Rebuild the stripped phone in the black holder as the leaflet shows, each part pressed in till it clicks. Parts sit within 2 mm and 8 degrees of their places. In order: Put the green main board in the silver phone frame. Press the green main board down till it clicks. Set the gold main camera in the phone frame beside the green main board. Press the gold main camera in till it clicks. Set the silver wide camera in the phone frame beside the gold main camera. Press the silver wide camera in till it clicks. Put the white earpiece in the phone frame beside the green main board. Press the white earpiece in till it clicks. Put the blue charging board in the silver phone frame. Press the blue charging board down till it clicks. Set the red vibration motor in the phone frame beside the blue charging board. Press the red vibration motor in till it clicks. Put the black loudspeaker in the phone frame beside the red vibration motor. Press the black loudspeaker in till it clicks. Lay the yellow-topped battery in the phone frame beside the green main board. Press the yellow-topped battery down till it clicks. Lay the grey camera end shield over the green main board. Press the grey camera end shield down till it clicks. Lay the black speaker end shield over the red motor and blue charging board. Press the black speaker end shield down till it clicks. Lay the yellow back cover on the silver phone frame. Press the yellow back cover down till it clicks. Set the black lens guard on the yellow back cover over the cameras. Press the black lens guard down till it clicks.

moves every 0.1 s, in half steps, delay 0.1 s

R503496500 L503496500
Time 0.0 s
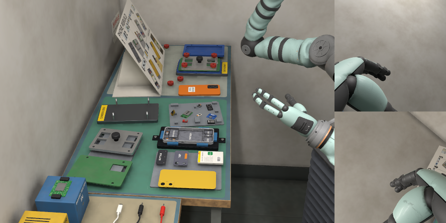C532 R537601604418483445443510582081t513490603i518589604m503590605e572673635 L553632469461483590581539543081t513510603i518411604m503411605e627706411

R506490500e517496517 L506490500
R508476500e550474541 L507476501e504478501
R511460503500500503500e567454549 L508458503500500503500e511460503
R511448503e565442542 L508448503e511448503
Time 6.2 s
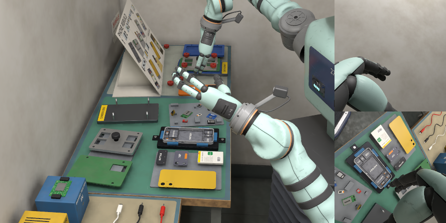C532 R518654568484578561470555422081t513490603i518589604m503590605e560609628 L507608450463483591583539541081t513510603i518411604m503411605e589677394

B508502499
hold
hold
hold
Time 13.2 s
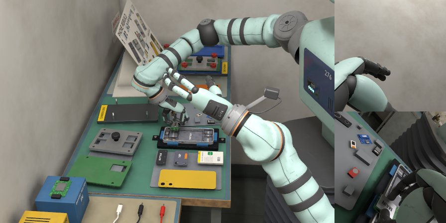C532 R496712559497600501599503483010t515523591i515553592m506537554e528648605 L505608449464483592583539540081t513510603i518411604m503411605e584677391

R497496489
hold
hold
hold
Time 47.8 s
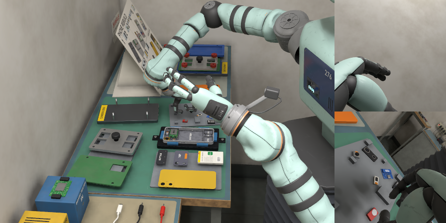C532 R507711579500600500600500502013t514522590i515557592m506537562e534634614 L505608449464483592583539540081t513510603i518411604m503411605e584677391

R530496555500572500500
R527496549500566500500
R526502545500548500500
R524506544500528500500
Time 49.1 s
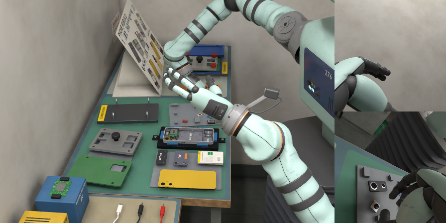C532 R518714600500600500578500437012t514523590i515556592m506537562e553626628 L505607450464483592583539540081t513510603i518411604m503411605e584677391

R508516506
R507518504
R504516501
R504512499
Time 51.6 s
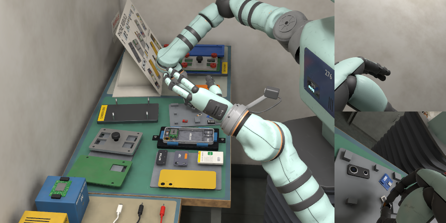C532 R513713587501600500587499451004t514526591i516548592m506537555e546630624 L505608450464483592583539540081t513510603i518411604m503411605e584677391

R467494417500476500500
R467494417499476501500
R469494418499478501500
R467494419500478503500
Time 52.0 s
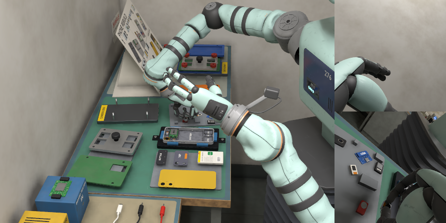C532 R505713568501600500594499467004t514526591i516548592m506537554e534636614 L505608450464483592583539540081t513510603i518411604m503411605e584677391

R467494419501476501500
R469494421500478500500
R474496432499482501500
R483496452499486501500
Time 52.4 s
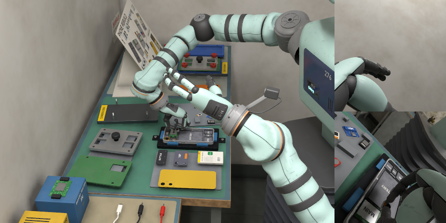C532 R496712549501600500599499485004t514526591i516548592m506537554e521641596 L505608449464483592583539540081t513510603i518411604m503411605e584677391

R491496475
R497496492501498501500
hold
hold
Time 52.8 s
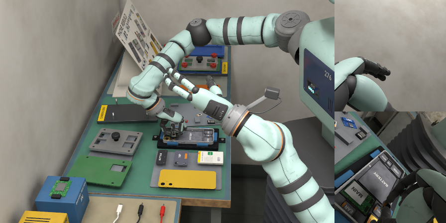C532 R495712546501600501599499488004t514526591i516548592m506537554e519642592 L505607449464483592583539540081t513510603i518411604m503411605e584677391

hold
R503508500504502501500e497500489
R503516500507502501500
R503516500506502500500
R503512500
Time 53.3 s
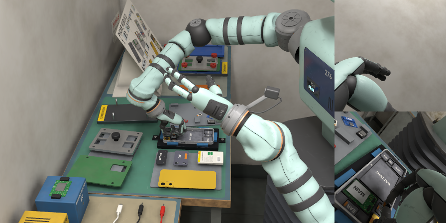C532 R495715546500600504599500487004t514526591i516548592m506537554e519643590 L505607449464483592583539540081t513510603i518411604m503411605e584676391

R500504500
Rt501505498
Rt501504498
hold
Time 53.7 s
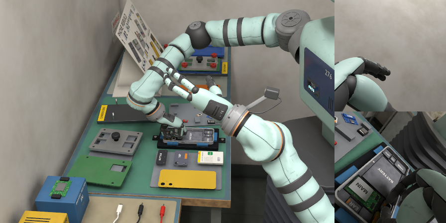C532 R495716546501600504599500487004t514526591i516548592m506537554e519643590 L505608449464483592583539540081t513510603i518411604m503411605e584676391

Rt501503498i500497499
Rt500501500i500499500
Rt500499500i500501500
Ri500502500
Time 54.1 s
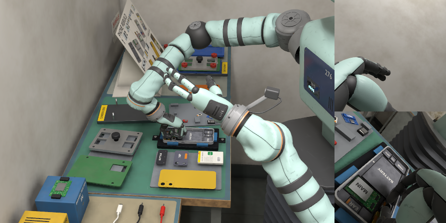C532 R495716546500600504599500487004t515526590i516548592m506537554e519643590 L505608449464483592583539540081t513510603i518411604m503411605e584676391

Rt500498500i500503500
Rt500497500
Rt499497500
Ri500501500
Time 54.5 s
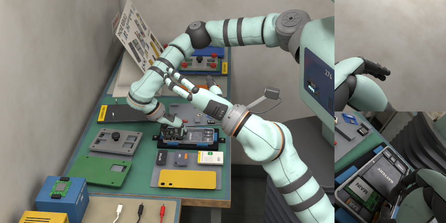C532 R495716546500600504599500487008t515524590i516551592m506537554e519643590 L505608449464483592583539540081t513510603i518411604m503411605e584676391

Rt499498501
R503490500
R501480499
R501476496t500501500i499502500m500500503
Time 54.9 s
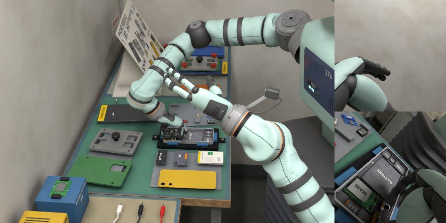C532 R495715546500600504599500487010t514522591i516552592m506537554e519643590 L505608449464483592583539540081t513510603i518411604m503411605e584676391

R501476493t500503500m500500505
Rt501503500m500499506
R501494499m500500505
R503496500
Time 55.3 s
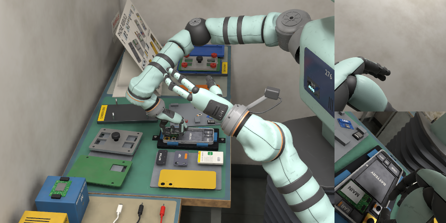C532 R495711545500600504599500487008t514524591i515554592m506536560e518640590 L505608449464483592583539540081t513510603i518411604m503411605e584676391

hold
Rt500502500i500497500m499500501
R501500501t500504500i501494500
R501504501499500501500m500500501
R501506501496500501500i501494499
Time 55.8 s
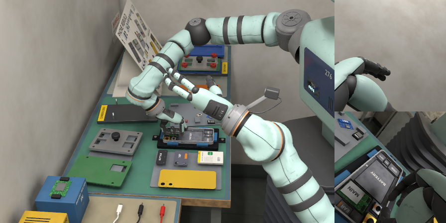C532 R495712545500600504599500487005t515527591i515551592m505537562e518641590 L505608449464483592583539540081t513510603i518411604m503411605e584676391

R501504504t500502499i501494499
R501504504497500500500t500503500
R503506503496500501500t500503500i500496500
R503510500t500504500
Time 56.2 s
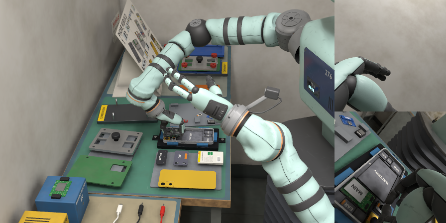C532 R495713545500600502599500487000t515530591i516544591m505537562e519642591 L505608449464483592583539540081t513510603i518411604m503411605e584676391

R503512500t500504500
R501514501t500505500
R501516501t500504497i501495497
R501522501499500499500t502515490i503485489m500500498
